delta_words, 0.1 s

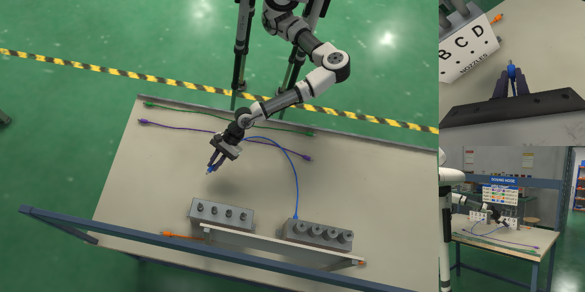R -11 1204 460, -49 67 -56, -76 -2 65, 16. Base. Camera 2149, 1 91 41, 100 -1 0

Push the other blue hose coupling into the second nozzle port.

R right 43 near 19 ccw 9 close 16 B500500500
